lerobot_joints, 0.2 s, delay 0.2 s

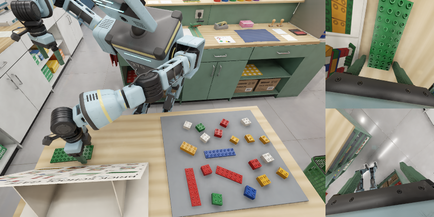R joints 13 132 37 108 131 -87 38, 434 -313 220, 0 0 -100, 0 -100 0, 110. L joints 130 1 -109 41 -70 84 -17, 667 60 13, 0 -1 -100, -81 -58 1, 76. Torso joints 334. Base. Camera 789 495 625, -60 -33 -73, -49 87 0
{"right_j1.pos": 12.5, "right_j2.pos": 132.4, "right_j3.pos": 37.4, "right_j4.pos": 107.9, "right_j5.pos": 130.8, "right_j6.pos": -87.4, "right_j7.pos": 38.1, "right_grip.pos": 100, "left_j1.pos": 129.9, "left_j2.pos": 0.5, "left_j3.pos": -108.6, "left_j4.pos": 40.6, "left_j5.pos": -70.3, "left_j6.pos": 84.0, "left_j7.pos": -16.8, "left_grip.pos": 69, "t1.pos": 334.3, "forward.pos": 0.0, "left.pos": 0.0, "turn_left.pos": 0.0}

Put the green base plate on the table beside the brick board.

{"right_j1.pos": 12.5, "right_j2.pos": 132.4, "right_j3.pos": 37.4, "right_j4.pos": 107.9, "right_j5.pos": 130.8, "right_j6.pos": -87.4, "right_j7.pos": 38.1, "right_grip.pos": 100, "left_j1.pos": 129.9, "left_j2.pos": 0.7, "left_j3.pos": -108.7, "left_j4.pos": 40.9, "left_j5.pos": -70.4, "left_j6.pos": 83.8, "left_j7.pos": -16.7, "left_grip.pos": 33, "t1.pos": 334.3, "forward.pos": -0.2, "left.pos": 0.2, "turn_left.pos": 0.0}
